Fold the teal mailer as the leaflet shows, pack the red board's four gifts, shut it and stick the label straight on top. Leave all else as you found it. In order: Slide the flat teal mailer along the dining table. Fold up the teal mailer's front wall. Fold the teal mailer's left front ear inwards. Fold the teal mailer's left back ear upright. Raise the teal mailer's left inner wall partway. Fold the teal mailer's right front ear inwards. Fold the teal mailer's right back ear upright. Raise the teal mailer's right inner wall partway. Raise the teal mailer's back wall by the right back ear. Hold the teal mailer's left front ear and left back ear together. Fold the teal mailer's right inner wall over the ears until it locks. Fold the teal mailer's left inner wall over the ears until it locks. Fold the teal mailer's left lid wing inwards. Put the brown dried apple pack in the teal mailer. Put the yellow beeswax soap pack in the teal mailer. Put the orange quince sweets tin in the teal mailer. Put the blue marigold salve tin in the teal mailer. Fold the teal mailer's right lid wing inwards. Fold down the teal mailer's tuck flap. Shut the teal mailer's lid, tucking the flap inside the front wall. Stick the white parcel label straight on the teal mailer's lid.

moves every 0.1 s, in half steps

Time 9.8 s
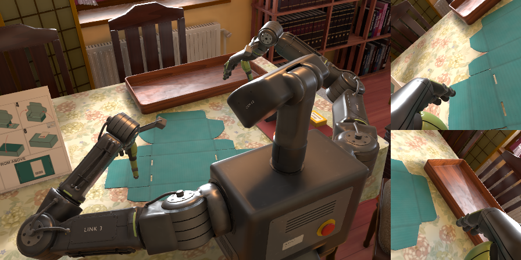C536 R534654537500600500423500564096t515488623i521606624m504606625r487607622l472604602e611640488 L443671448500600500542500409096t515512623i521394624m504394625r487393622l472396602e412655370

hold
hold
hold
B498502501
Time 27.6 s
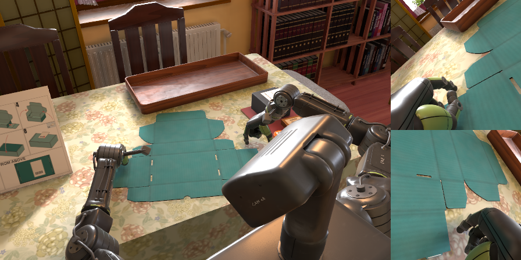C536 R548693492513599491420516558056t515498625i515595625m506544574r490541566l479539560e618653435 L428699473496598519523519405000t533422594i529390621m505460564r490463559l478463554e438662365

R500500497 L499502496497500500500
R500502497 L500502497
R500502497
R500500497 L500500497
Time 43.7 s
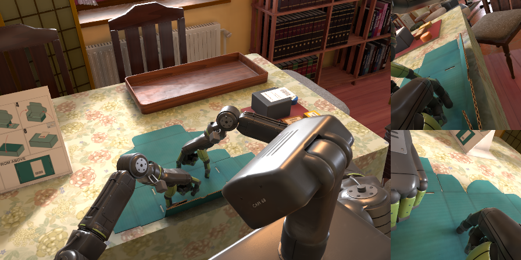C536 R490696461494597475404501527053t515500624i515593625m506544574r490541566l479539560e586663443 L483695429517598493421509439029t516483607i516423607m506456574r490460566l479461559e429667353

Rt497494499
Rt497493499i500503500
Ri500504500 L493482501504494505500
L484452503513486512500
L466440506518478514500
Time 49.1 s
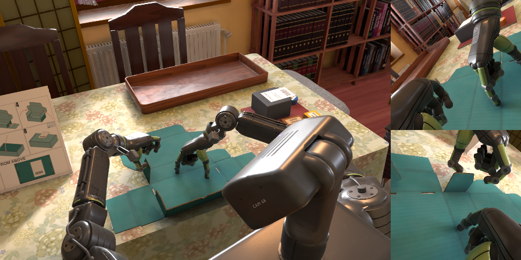C536 R490696461495597475404502527058t516498625i516599625m506544574r490541566l479539560e585663443 L457683465521596519444528422029t520484607i516423607m506456574r490460566l479461559e437657366

Ri499496501 L531524518493484514500t498503500
Ri499496501 L524532516493476514500t498502499
Ri499495501 L519534515493472514500t498501499e500496500
Rt494502499i499495501 L513534512496468511500t498500499
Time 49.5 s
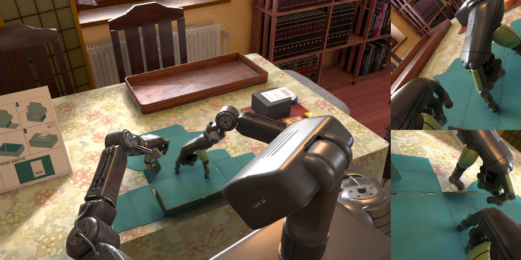C536 R490696461494597475404501527058t516498625i515598625m506544574r490541566l479539560e585664443 L462688468509598517453519414031t518486607i516423607m506456574r490460566l479461559e439657367

Ri499494501 L505534509499464508500
L498534507500464506500t499500499
Ri499493501 L494532505500464503500t499500499
Ri499492501 L493524504502468499500
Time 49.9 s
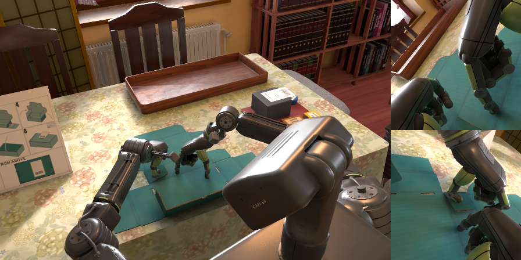C536 R490696461494597475404501527058t515497624i515598625m506544574r490541566l479539560e585664443 L462695470499599516476516404030t516485607i516423607m506456574r490460566l479461559e438658366

Rt493503500 L494514502502480499500
Ri499491501 L497510500500490500500t500500499
L498510501
Rt494504501i500490502
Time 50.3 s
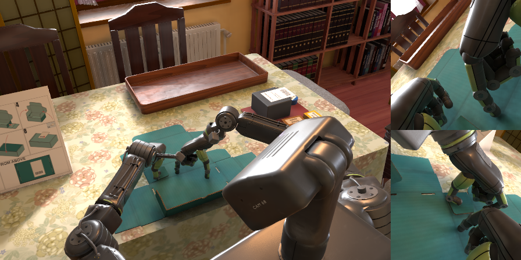C536 R489696461494597475404501527059t515497624i514598625m506544574r490541566l479539560e585664443 L461697470497598517489517402029t515483607i516423607m506456574r490460566l479461559e438659366

Rt494505501i500490502
Ri500489502 Lt501501499
Ri501489501 L494488500
Rt495505500i501488501 L486448496
L472416490
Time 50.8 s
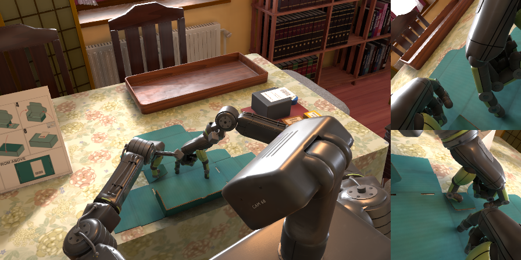C536 R489696461494597475404501527058t515497624i515597625m506544574r490541566l479539560e585664443 L460693469497599517489516402029t516483607i516423607m506456574r490460566l479461559e437657366

Rt494506500i500488501 L457410482t500501500
Rt494507500 L447434464499508498500e460466466
Ri500487502 L439468439499520498500
L434492422496530498500
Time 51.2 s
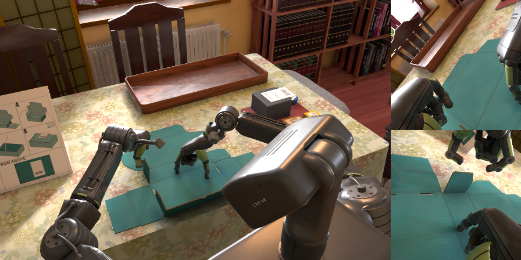C536 R489696461494597475404501527059t515497624i515597625m506544574r490541566l479539560e585663443 L449678461499599517482516403029t516484607i516423607m506456574r490460566l479461559e428650358

Rt494508501i500486502 L436502418496532498500
L437502419496534498500
Rt493508501i499485502 L439508418495534497500
L447522419495532497500
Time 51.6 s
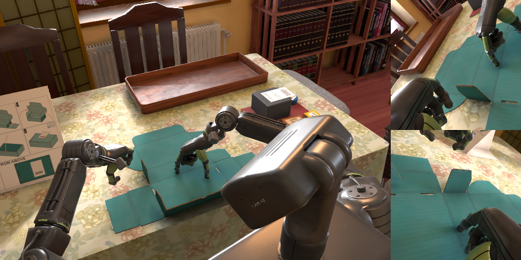C536 R489696461494597475404501527058t515497624i515597625m506544574r490541566l479539560e585663443 L435679443503599514459514410029t516484607i516423607m506456574r490460566l479461559e419654344

L460546424496532498500
Rt494509500i500485501 L473566436496528498500
L483576456497518497500e494534463
Ri501484501 L492570475499510498500e499528477
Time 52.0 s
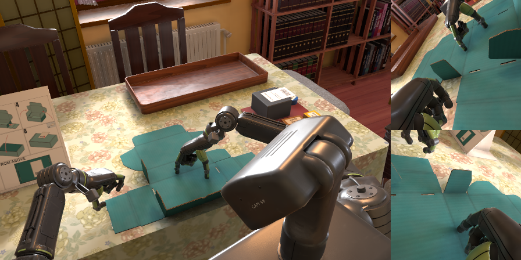C536 R489696461494597475404501527059t515496624i514597625m506544574r490541566l479539560e585664443 L429690430507599511444513418029t516484607i516423607m506456574r490460566l479461559e415661333

Rt494510501 L498554491e502520490
L504532502
Ri500484502 L515512508
L521504508
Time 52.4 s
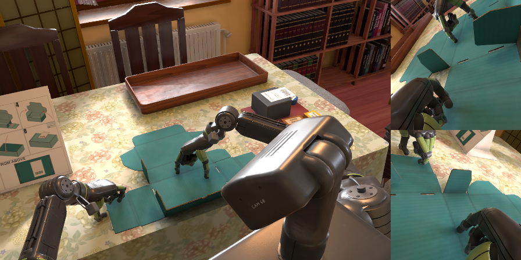C536 R489696461494597475404501527056t514498624i515595625m506544574r490541566l479539560e585663443 L429699428507599511442513420029t516484607i516423607m506456574r490460566l479461559e416664332

L519504510
Rt495509500 L516504510t501499500
Rt496509500i501486501 L515502508
L514498507
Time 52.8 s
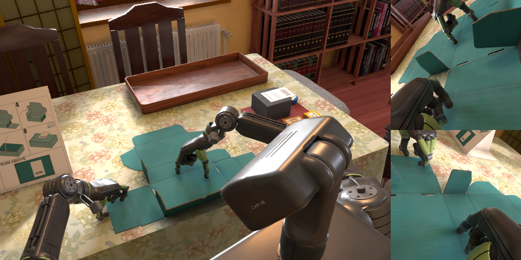C536 R489696461493597476404500527056t513498624i514594626m506544574r490541566l479539560e585664443 L431699428507599510442512420031t514485607i516423607m506456574r490460566l479461559e416664333

Rt497509501i501487501 L512492508t503497499
L512484508
Rt497509501i501488501 L515474508t504496498
Ri501489501 L515476508503500497500
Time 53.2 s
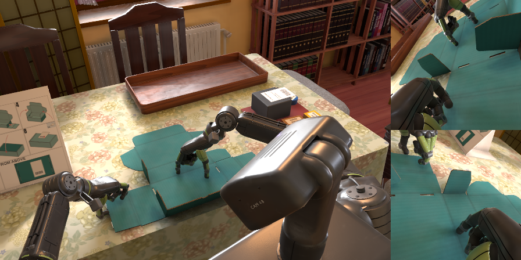C536 R489696461493597476404500527056t513498624i515593626m506544574r490541566l479539560e585664443 L431697429507599510441512420031t514486608i516423607m506456574r490460566l479461559e416663333

Rt498509501 Lt504495497
hold
Rt499509501i501490501 Lt503495497
Ri500491501 Lt503495497
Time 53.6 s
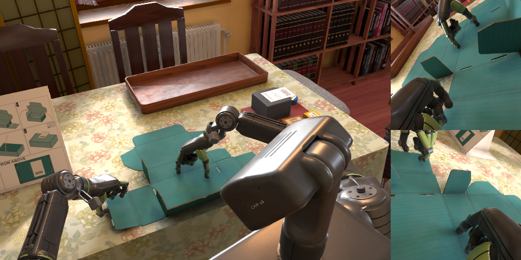C536 R489696461493597476404500528056t513497624i515593626m506544574r490541566l479539560e585664443 L431695429507599511441513420030t516485608i516423607m506456574r490460566l479461559e416662333

L515490508502500496500t503495497
Ri500492501 L519480507506500489500
Rt500510501 L524474509508498485500
Ri500493501 L527474513508498485500t503496497
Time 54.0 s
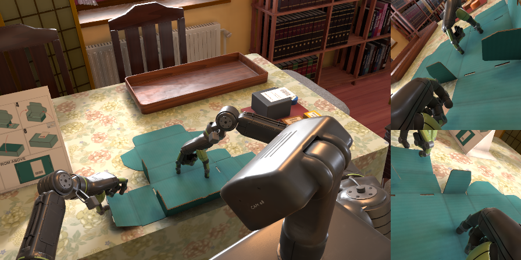C536 R489696461494597476404500527056t513498624i515593626m506544574r490541566l479539560e585664443 L432692429513598515443519420028t516483606i516423607m506456574r490460566l479461559e415663332

L532474515508500488500
Rt501509501 L536476516506500489500t503498498
L522494513502500496500
Ri500493500 L496520501495500504500t501502500
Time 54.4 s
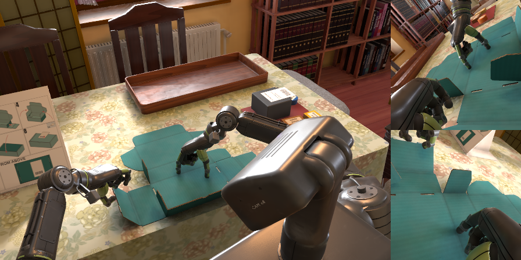C536 R490696461494597475404501527055t514499624i515594626m506544574r490541566l479539560e585663443 L436686431519596519444526422024t518479605i516423607m506456574r490460566l479461559e416663333

Rt501508501i500493500 L475536490492500509500t500503500
L467538487491500511500t500504501
Rt501507501i500493501 L472538490495500510500t500504500
Rt502507501 L482546495502498506500t499503501
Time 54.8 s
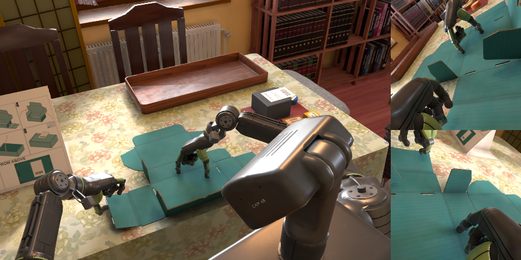C536 R490696462494597475404501527055t514499624i516595625m506544574r490541566l479539560e585663443 L430693428512598514442518421027t518482606i516423607m506456574r490460566l479461559e415663332

L497542500t498502501e501516486
L511522504e500506497
L523504511e502500506
L536500516
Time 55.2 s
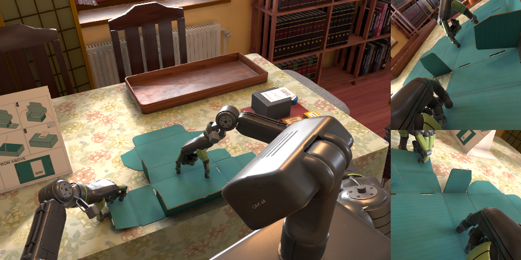C536 R490696462494597475404501527055t515499625i516595625m506544574r490541566l479539560e585663443 L430699428511598515442519420029t516484607i516423607m506456574r490460566l479461559e416665331

Rt502506501i499494501 L533494516502500499500
L523482511503500495500
L518466508503500492500
L517452507503500492500
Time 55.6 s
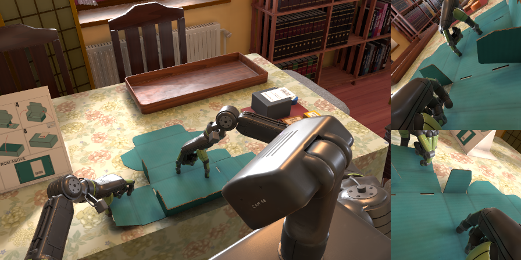C536 R490696462494597475404501527055t515499625i515594625m506544574r490541566l479539560e585663443 L437695431514598517443522421029t516484607i516423607m506456574r490460566l479461559e416665332

L522440510503500492500
Rt502506501i499495501 L529434515502500496500
L540436518498500501500t500499499
L550438523497500505500
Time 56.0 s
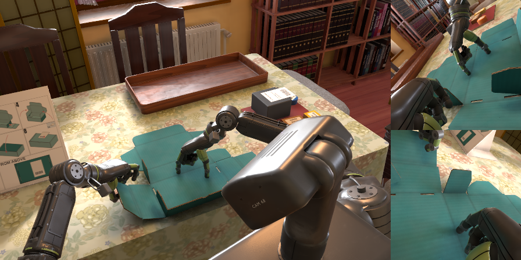C536 R490696462494597475404501527055t515499625i515594626m506544574r490541566l479539560e585663443 L443682434517597518444525421029t516484607i516423607m506456574r490460566l479461559e417661336

Ri498496501 L561446527495500510500e509456543
Rt502505501 L566456530493500514500
L567470531493500517500t502499499
L562484528493500514500
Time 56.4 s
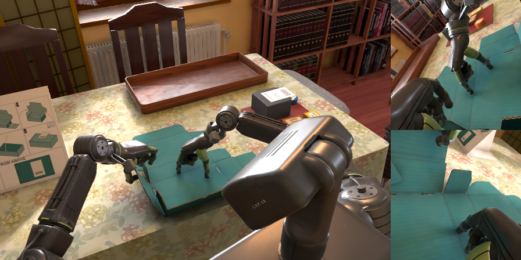C536 R490696461494597475404501527055t514499625i515594626m506544574r490541566l479539560e585663443 L455673439509598515442517421030t514484607i516423607m506456574r490459566l479461559e420652347

Rt503504500i499497500 L554494525495498510500r499501500
L550498523t503498499
L537500518
Rt503504501 L519500510t504497498
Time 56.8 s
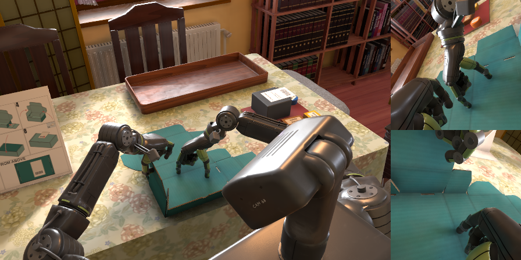C536 R490696462494597475404500526055t514499624i515594626m506544574r490541566l479539560e585664443 L466671444503599512440511420031t514485608i516423607m506456574r490459567l478461559e424649354

Lr500501499
Ri499498500 Lt505496497
Lt506496497
Rt504504501
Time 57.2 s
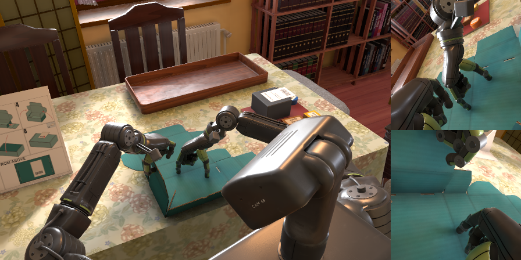C536 R490696462494597475404501526055t515498625i515594626m506544574r490541566l479539560e585663443 L467671444502599512440511420030t514485608i516423607m506456574r490459567l478461559e425649355

Lt506496496
Ri498499500 L501496502500498497500t506496496r501501498
hold
L493496498t506496496
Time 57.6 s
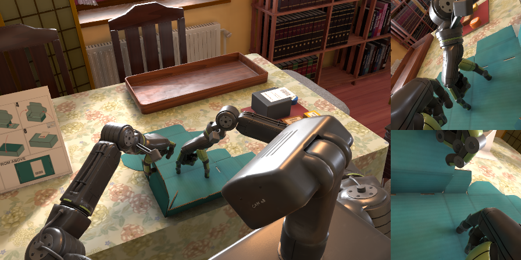C536 R490696462494597475404501526055t515499625i515594626m506544574r490541566l479539560e585663443 L467672444502599512440511421030t515484608i516423607m506456574r490459567l478461559e425649355

L471494488r500502498
Rt503503500i498500499 L445494477
L421496465t504497496
R506522495t503500500i498502500 L409492460t503498496e467494447
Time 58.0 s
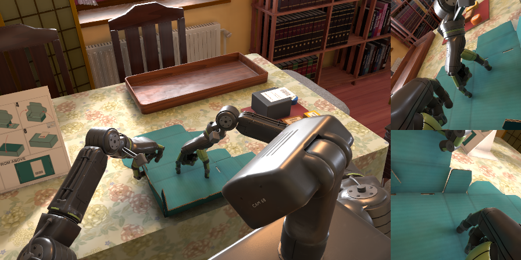C536 R490696462494597475403501526055t516499625i515595625m506544574r490541566l479539560e585663443 L459672441503599512440511421027t518482606i516423607m506456574r490460566l479461559e420651348

R506494495t502500500i498502500 L406474460t502500497e471484451
R507462496t501498500i499502500 L424468468t498503500r500500501
R503430497t498497500i500501500 L460480482t496505502r500499501
R510424494502502499500t498505499i501492498 L506490498497500500500t496505502
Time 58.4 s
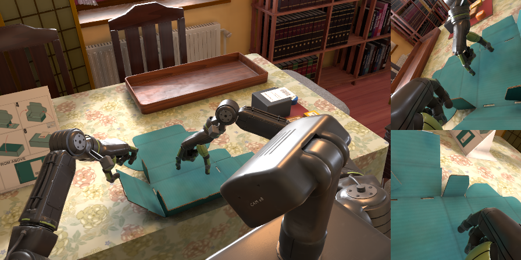C536 R490689461496597474404503527058t517498625i514597625m506544574r490541566l479539560e585660444 L441667433504599512441512420026t519480605i516423607m506456574r490461565l479461559e416648340

R530446482506504500500t498511493i501487491 L551486516495496497500t497503501
R547470475510506502500t498512490i501487488 L583480531491494492500
R559488470511506501500t500512484i502489485 L594476537488494492500
R560496466511506501500t500505491i501496493 L594478537488492492500
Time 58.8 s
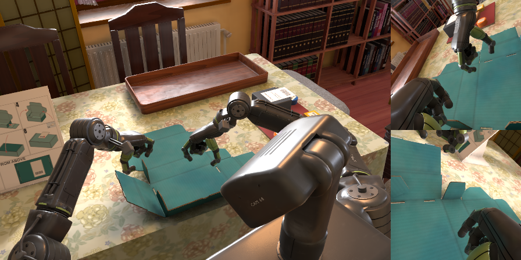C536 R497681457495598480405501530038t515510617i515583615m506544574r490541566l479539560e595657443 L453664438508599507444510418029t516483607i516423607m506456574r490460566l479461559e421645350

R561500463510508499500t501505492i501496495e575492482 L593478536491492492500
R561500463510508499500t500504498i500497500m500500499e572488479 L584490535491494492500
R559500464511506501500t500501498i500499498m501500500e571490475 L567518537491494492500
R559502464510506502500t499504500i500496498m500500499l500500499e566486472 L546552537489492491500
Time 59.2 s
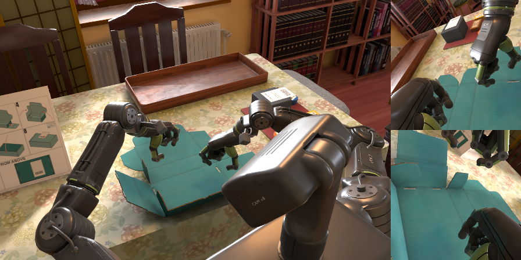C536 R512682449493599490407497536029t516516608i516577609m506544574r490541566l479539560e610655438 L474662447514599498449506414029t516483607i516423607m506456574r490460566l479461559e430642362

R559502464508506501500t500500499i500501499m500500501l500501500 L522580534489492491500
R561500463510506499500t500500499 L505592530491492492500e524540519
R558498463510508499500l500500501 L498594525491494492500e523538514
R558500463510508499500i500501500 L499592520492494491500
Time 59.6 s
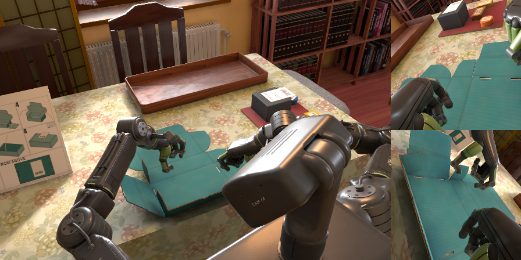C536 R525682442493600498409494540029t516517607i516577608m506544575r490541566l479539560e625651431 L477682454520597491454501411029t516483607i516423607m506456574r490460566l479461559e437650367

R559500464511506501500 L500592516495496494500
R550502469508504501500 L499584508
R527500482 L498564501
L499542498
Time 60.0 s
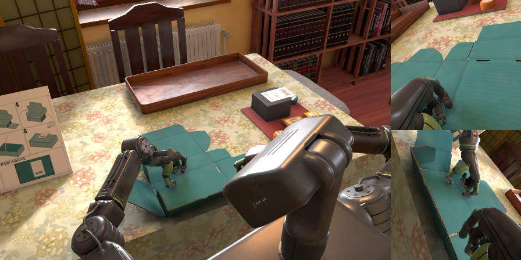C536 R535682437492600504410491543029t516517607i516577608m506544575r490541566l479539560e637645421 L477700457523597488456500410028t516483606i516423607m506456574r490460566l479461559e441659368

R497498497500500500500 L499520498
hold
hold
Lt498502501
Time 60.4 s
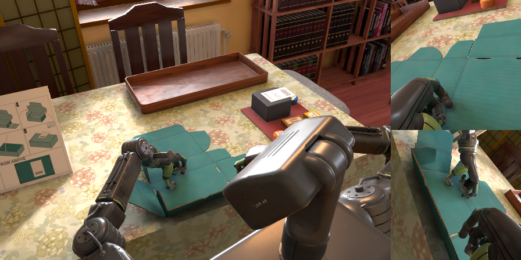C536 R535682436492600504410491543029t516517607i516578608m506544575r490541566l479539560e637645421 L477700457523597489456500410028t517483606i516423607m506456574r490460566l479461559e441660368

hold
R498500504
R497500505
Lt497502501
R498500501
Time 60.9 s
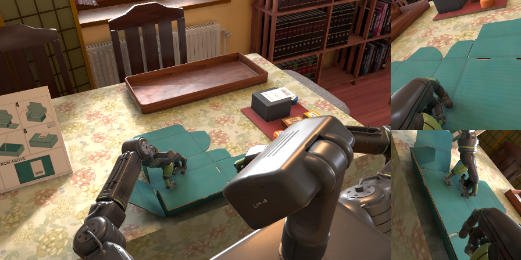C536 R535682437492600504410491543029t516517607i516578608m506544575r490541566l479539560e636645421 L477700457523597489456500410029t517484607i516423607m506456574r490460566l479461559e441659368

R498500501
hold
R497506503
R489530509 L499526498
R483554515 L499530498t497501500
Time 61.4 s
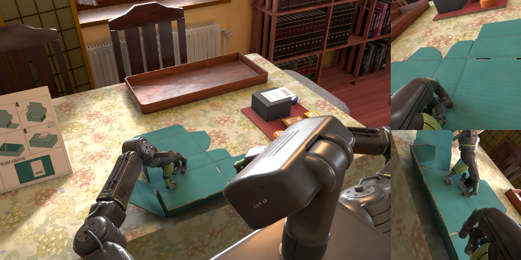C536 R535684437492600504410491543029t516517607i516578608m506544575r490541566l479539560e636646422 L477700457522597489456500410029t517484607i516423607m506456574r490460566l479461559e441659369

R481562524 L499532498
R482552534500498500500
R480516547500496500500 Lt496501500
R475482554500492500500
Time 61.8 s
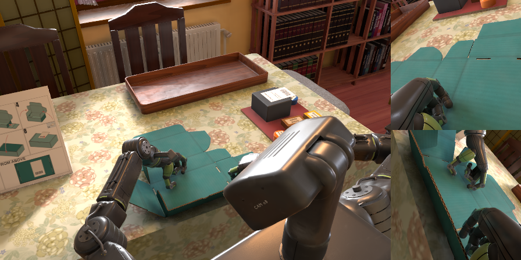C536 R531695444492600504410491542029t516517607i516578608m506544575r490541566l479539560e632651425 L477700457522597489456500410029t517484607i516423607m506456574r490460566l479461559e442659369

R467470547500484500500 L499530498500500497500
R459474536500478500500 Lt496501501
R453478522500478500500 Lt495501501
R450484509502478499500
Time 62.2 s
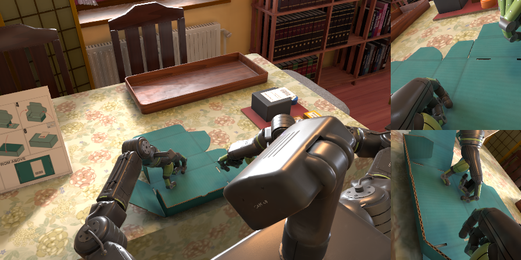C536 R523689452491600502405491529029t516516607i516578608m506544575r490541566l479539560e624654431 L477700457523597488456500410029t517484607i516423607m506456574r490460566l479461559e442659369

R449490497502474499500
R450494488499472498500
R456500480494472500500t500501499e462506520
R462504472493472501500
